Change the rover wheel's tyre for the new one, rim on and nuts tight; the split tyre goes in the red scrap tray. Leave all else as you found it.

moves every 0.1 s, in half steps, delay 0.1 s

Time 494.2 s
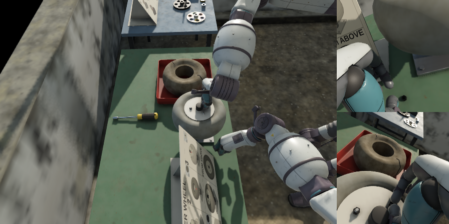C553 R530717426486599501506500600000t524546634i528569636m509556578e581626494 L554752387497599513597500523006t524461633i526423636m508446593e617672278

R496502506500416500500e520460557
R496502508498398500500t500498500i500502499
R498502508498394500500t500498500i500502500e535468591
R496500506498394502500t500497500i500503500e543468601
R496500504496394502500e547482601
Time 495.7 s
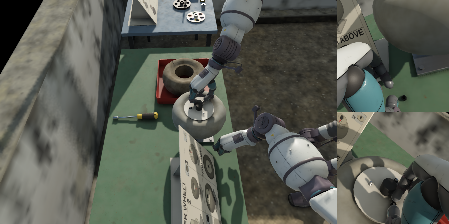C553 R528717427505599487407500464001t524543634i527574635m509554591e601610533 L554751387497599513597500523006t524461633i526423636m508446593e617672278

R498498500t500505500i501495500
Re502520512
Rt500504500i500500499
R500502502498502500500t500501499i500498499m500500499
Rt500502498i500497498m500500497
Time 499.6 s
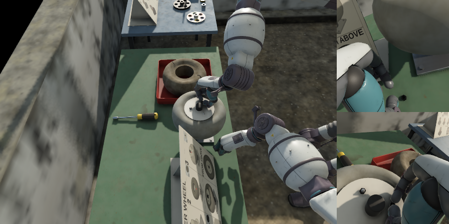C553 R529717427490599492439500579000t524544634i528570636m509556580e587618509 L554752387497599513597500523006t524461633i526423636m508446593e617673278

R496502502496392502500t500497500i500503500e551494603
R496498502494396500500t499499500i499502500m500499504
R496496502494406500500t500501500m500499507e544490571
R496500500496416500500m500500507
R496496498496432502500m500500507e519480519
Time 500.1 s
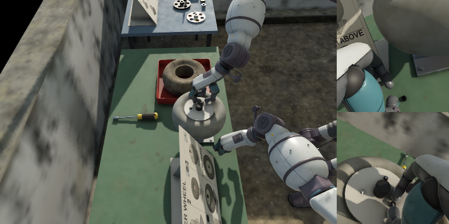C553 R528718427502599487400501495002t524542634i527574635m509555583e598614531 L554752387497599513597500523006t524461633i526423636m508446593e617672278

R496496500494462502500m500500506
hold
Rm500500503
hold
R500500498500500500500t500502500i500497500
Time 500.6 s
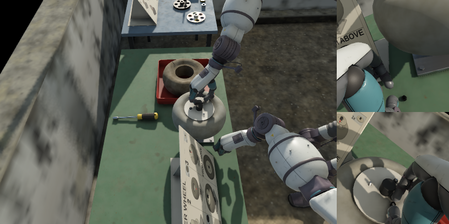C553 R527717427505599487407500464001t524543633i527574635m509554592e601611534 L554751387497599513597500523006t524461633i526423636m508446593e617672278

Rt500505500i501495500e500508504
Re500520508
R498502502500502500500t500504500i500498500e502520512
Rt500500499i500498499e502522512
R500502500t500503498i500496498m500500498
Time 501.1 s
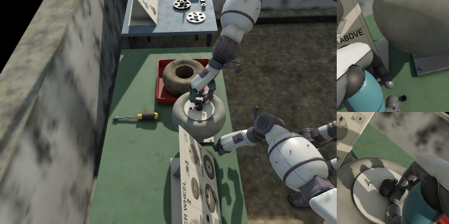C553 R527717427505599486407500465000t524546634i527571636m509554593e601614535 L554752387497599513597500523006t524461633i526423636m508446593e617672278

Rm500500497
R500502500500502500500m500500496
Ri501496498m500500496
Rt501504498m500500496
R502502500500510500500t501505498i501495498m500500497e498516502
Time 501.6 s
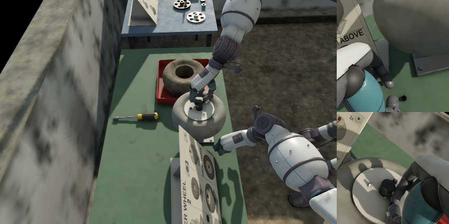C553 R527717427505599486406500466000t524546633i527571635m509555588e601616536 L554751387497599513597500523006t524461633i526423636m508446593e617672278

R504502500500542498500e494544504 Le500500500
R506502502500572498500t501506497i501493497m500500497
R506502502502590500500e467524455
R508502498504600500500t500507496i501492496m500500497
R508502496504606500500e445512405
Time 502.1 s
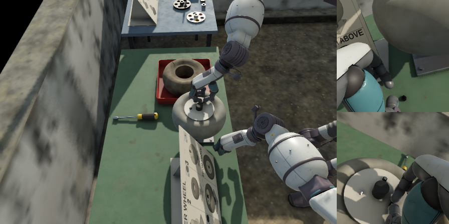C553 R528717428499599485401501512000t525546633i527570635m509555584e598623533 L554751387497599513597500523006t524461633i526423636m508446593e617672278

R506502494502608500500t500509496i501492496m500501498e445516395
R504502494504606500500e449512389
R502502494504606498500t501510495i502491495m500501498e455512387
R502502492504608498500e463524397
R500502492504604496500e469516399
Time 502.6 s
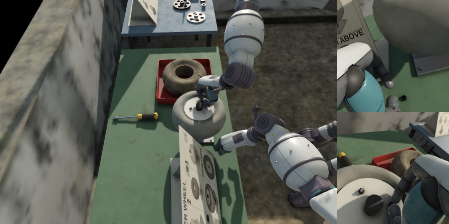C553 R529717427488599491447502585000t524546634i527569635m509556581e585627509 L554751387496599513597500523006t524461633i526423636m508446593e617672278

R500502494504570496500m500500498e482494428
R498502498504528500500
R498502502502506500500
hold
R500500500500500500500
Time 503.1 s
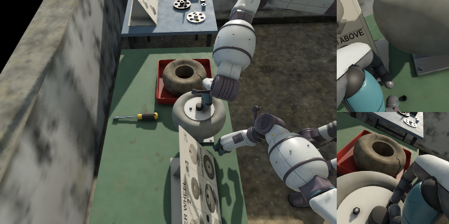C553 R530717426486599500507501600000t524546633i528569635m509556579e581628495 L554751387496599513597500523006t524461633i526423636m508446593e617672278

hold
hold
hold
Ri501492496
R498502502t501505498i501496498e500492496
R496502502500492498500t500499500i501500500e502482500
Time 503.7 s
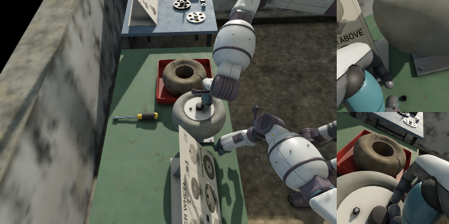C553 R530717426486599500507501600000t524546633i527569635m509556579e581628495 L554751387497599513597500523006t524461633i526423636m508446593e617672278

R496502504500456500500i500501500e509468522
R494502506500416500500
R496502508498398500500t500498500i499502500e528460579
R498502508498394500500t500498500i500502500e535464593
R496500506498394502500t500497500i500503500e543472603
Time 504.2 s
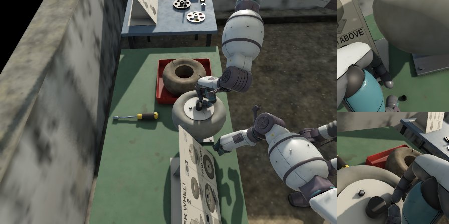C553 R529717427489599493447500585000t524544633i527571635m509556579e585620504 L554751387497599514597500523006t524461633i526423636m508446593e617672278

R496500504496394502500i500502500e549486609
R496500502496394500500t500499500m500499506e553490607
R496500502496396500500t500501500m500498509e551496593
R494496500494406502500m500499510e544492573
R494496500494418502500m499500507
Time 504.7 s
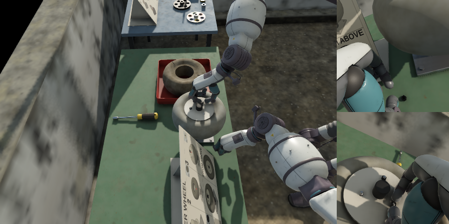C553 R528718427500599488400501503001t524542633i527573635m509554585e596615528 L554751387496599513597500523006t524461633i526423636m508446593e617673278

R496498498496432500500m499500505e519482521
R496500498496462500500
R498498498496488500500m500500502
hold
Ri499500500
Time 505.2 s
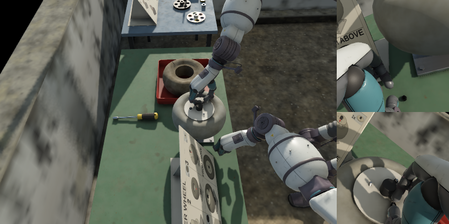C553 R527717427505599487407500464001t524543633i527574635m508554592e601612534 L554752387497599513597500523006t524461633i526423636m508446593e617672278

Rt500502500i500498500m500500501
Rt500505500i500495500
R500500502e504516514
Rt500504500i500498500e504528518
R500500502t500501499i500498499
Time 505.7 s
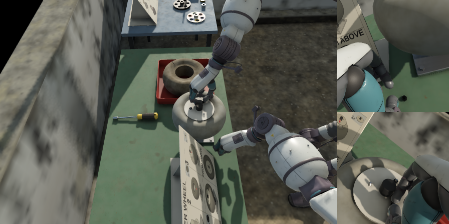C553 R527717427505599487407500464000t524546634i527571636m508554593e601613535 L554751387496599514597500523006t524461633i526423636m508446593e617672278

R500502500500502500500t501502498i501496498m500500498
Rt500501498m500500496
Rt501503499
Ri501495498m500500496
R502500500500502500500t501504498m500500497
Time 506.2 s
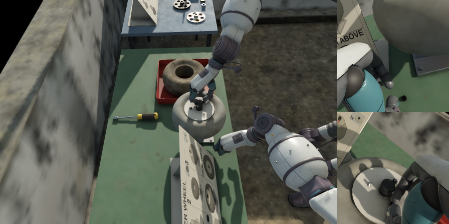C553 R527717427505599487406500465000t524546633i527570635m508554589e601615536 L554752387497599513597500523006t524461633i526423636m508446593e617672278

R502502500500510500500t501505498m500500497e500522508
R504502500500538500500i501494497m500500497e496550510 Le500502500
R506502502500568498500t501506497i501493497m500501497
R506502500500590500500m500501497e469528461
R508504498502600500500t500507496i501492496
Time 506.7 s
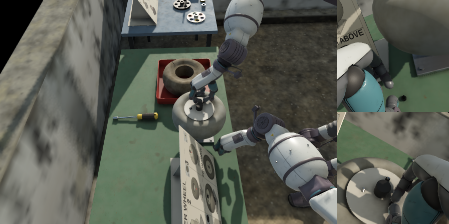C553 R528717428501599485400501501000t525546633i527570635m508555584e600623537 L554751387497599513597500523006t524461633i526423636m508446593e617673278

R508504496504606500500t500508496m500500498e445512407
R506502496504606498500e445510395
R504502496504606498500t501509496i502491496m500500498e449512391
R504502494504608498500e453514385
R502502494504608498500t501510495i502491495m500501497e461524395
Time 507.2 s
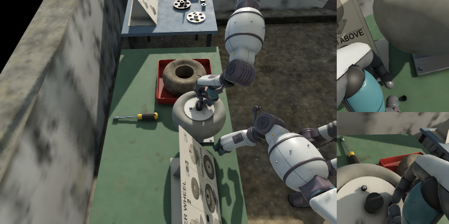C553 R529717427488599490446502584000t524546634i527569635m508555581e588627515 L554752387497599513597500523006t524461633i526423636m508446593e617672278

R500504494504606498500e469516401
R500502496504574498500e480496423
R498502498504532498500
hold
hold
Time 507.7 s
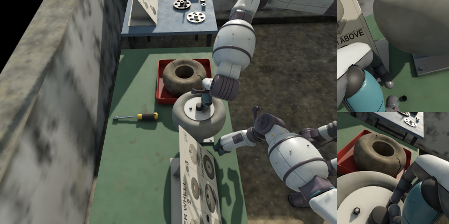C553 R530717426486599500507501600000t524546634i528569636m508556579e581629495 L554751387496599513597500523006t524461633i526423636m508446593e617672278

Ri501492496e500488494
R498502502500492500500t500504498i500496498
R498502504500456500500t500499500i501500500e509472524
R496504508500416500500i500501500e520460557
R496504508500398500500t500498500e528456577
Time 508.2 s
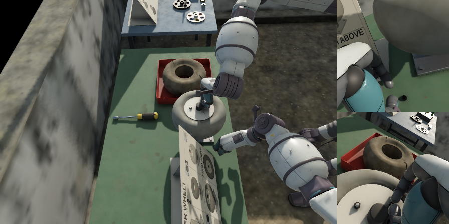C553 R529717426486599497484500599000t524545633i528570636m508556579e582625497 L554751387496599514597500523006t524461633i526423636m508446593e617672278

R496502508498394500500i500502500e535462591
R494500506496394502500t500498500i500503500e543472601
R496500504496394502500t501497500
R496498502496394502500e551492601
R494498502496396502500t500499500i499501500m500499505
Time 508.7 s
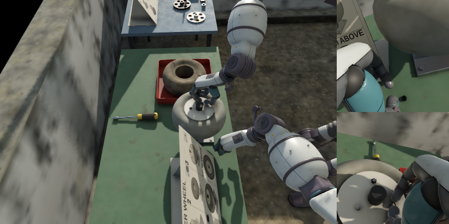C553 R528718427495599488408501540002t524542633i528573636m508556579e591617520 L554751387497599514597500523006t524461633i526423636m508446593e617672278

R494496500496406502500t500501500m500499506e544492573
R496498502496418500500m500500507
R496498500496432500500t500501500m500499506e521478523
R496498500494462500500m500500503
R498496498496488500500m500500502
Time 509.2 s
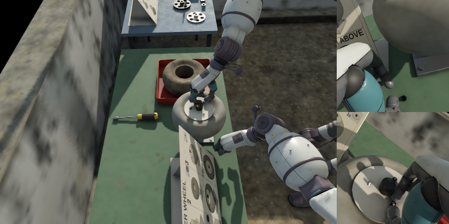C553 R528718427505599488406500466001t524542633i527574636m508555587e600612534 L554752387497599513597500523006t524461633i526423636m508446593e617672278

R498498500498498500500m500500502
Rm500500503
hold
Rt500502500i501498500m500500503
R500502500t500505500i501495500m500500503
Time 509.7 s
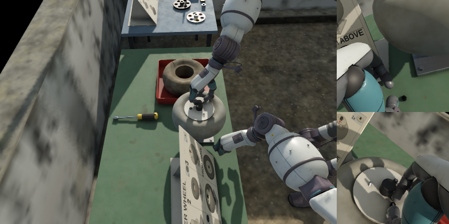C553 R527717427505599487407500464001t524542633i527574636m508555590e601612534 L554751387497599513597500523006t524461633i526423636m508446593e617672278

Ri501495500m500500502e502516510
R500500500500502500500t500504500i500499500e502528514
Rt500500499i500499499e502522512
Rt500502498i500496498m500500498
Rm500500496
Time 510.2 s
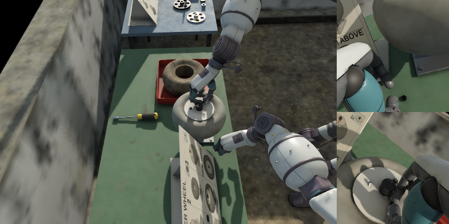C553 R527717427505599487406500465000t525546633i527572636m508554593e601616536 L554752387497599513597500523006t524461633i526423636m508446593e617673278

R502504500500502500500t500503499i501495498
Rt500504499m500500496
Rt501504498i501495498m500500496
R502504500500508500500t501505498m500500496e500516506
R504504500500538498500t501505497i501494497m500500497e494546506 Le500500498
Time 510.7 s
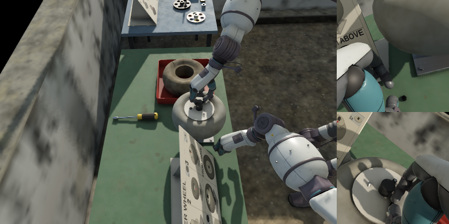C553 R527717427505599486406500466000t524546633i527571636m509555586e601616537 L554751387497599513597500523006t524461633i526423636m508446593e617672278

R506504502500570498500
R508504500502590500500t500506497i501493497m500500498
R508504498502600500500t500507497i501492497m500500497e454514429
R508502496502604500500e448504409
R506502496504606498500t501508496i502492496m500501498e445514397
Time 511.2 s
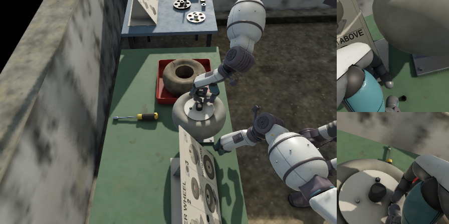C553 R528717427495599485408501539000t524546633i527570635m509555582e596625530 L554751387496599513597500523006t524461633i526423636m508446593e617672278

R506504494504608498500t501509495m500501498e447514387
R504504494504608498500t501511495i502491495m500501498e453514385
R502502492504606498500e461524393
R502502492504604496500e469502395
R500502494504574498500e480482417
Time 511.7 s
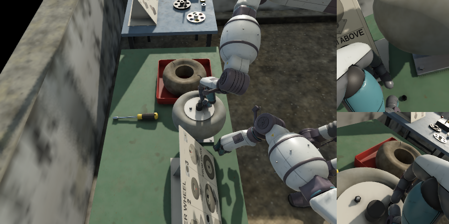C553 R530717426486599495483502599000t524546633i528569635m509556580e584629504 L554751387496599513597500523006t524461633i526423636m508446593e617672278

R498502498504532498500
R498502502502508498500
R498502502
R500500502500500500500
hold
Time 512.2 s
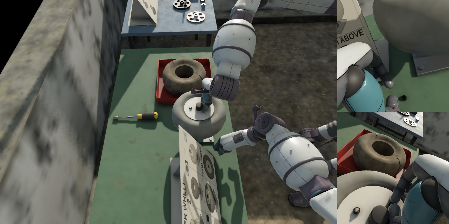C553 R530717426486599500507501600000t524546634i528569636m509556580e581627494 L554751387496599513597500523006t524461633i526423636m508446593e617672278

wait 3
R498502502t501505498i501495498
R498504502500492500500t499500500i500499500
R496504504500456500500t500499500i500501500
R496504508500416500500e520464559
R496504508500398500500t501498500i500502500e528458579
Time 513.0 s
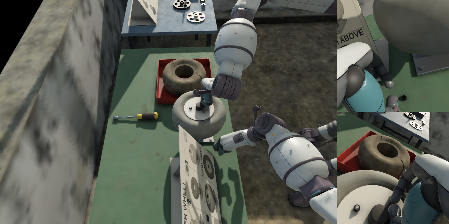C553 R529717426486599498493501600000t523545634i528570636m509556580e582626497 L554751387497599514597500523006t524461633i526423636m508446593e617672278

R496502508498394502500i500502500e537462593
R496502506498394502500t500497500i499503500e543474603
R496498504498392500500e549484607
R496500504496392500500e553488603
R494498502496396502500i500501500m500500501
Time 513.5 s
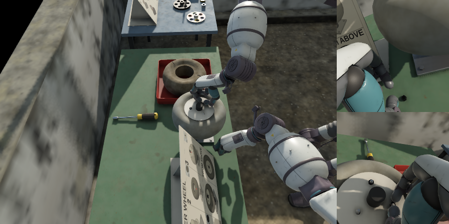C553 R528718427494599489413500549002t524542633i527573636m509556580e591617520 L554752387497599513597500523006t524461633i526423636m508446593e617673278

R496498500496406502500e542496569
R496500502494418500500t500501500m500499506
R496498500494432500500m500499506e521480523
R496498500496460502500m500499505
hold
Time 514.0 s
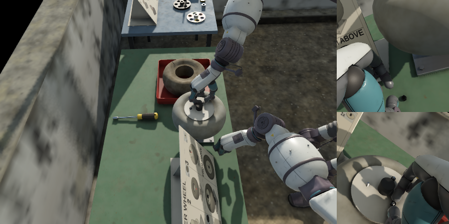C553 R528718427505599488405501469002t524542633i527574635m509555585e600613534 L554751387496599513597500523006t524461633i526423636m508446593e617673278

Rm500500503
R500498500m500500505
Rm500500505
Rm500500504
Rt500504500i500496500
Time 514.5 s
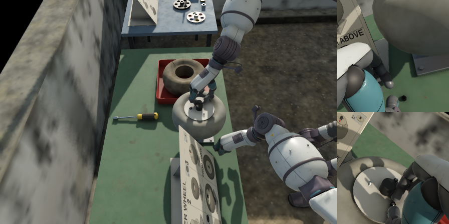C553 R527717427505599487407500464001t524542633i527574635m509554591e601613535 L554751387497599513597500523006t524461633i526423636m508446593e617673278

Rt500505500i500495500
Rt500505500i500495500
R500500500500502498500t500504500i500500499
Rt500501499i500497499
Rt501502498i501496498m500500498
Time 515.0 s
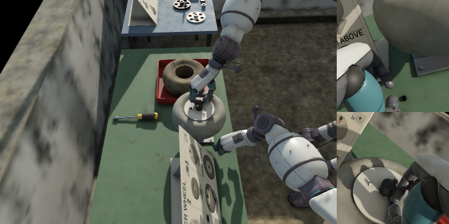C553 R527717427505599487406500465000t524546634i527571636m509554593e601613534 L554751387497599513597500523006t524461633i526423636m508446593e617673278

Rt501502498i501495498m500500496
hold
R502502500500502500500t501503498i501495498m500500496
Rt501504498m500500497
R504502500500522500500t501505498i501494498m500500497e498534510
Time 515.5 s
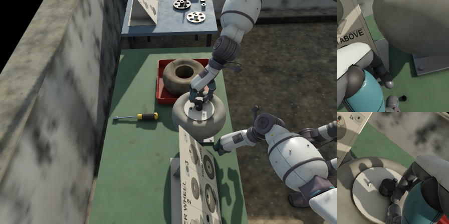C553 R527717427505599486406500466000t524546633i527571636m509555588e601613534 L554752387497599513597500523006t524461633i526423636m508446593e617673278

R506502502500554500500e492554508
R506502502500576500500t501506497i501493496m500500497
R508502500502592500500i501492496m500500497e463524447
R508504496504602500500t500506497m500500497e450508417
R506502494504606500500t500507496m500500498e445510401
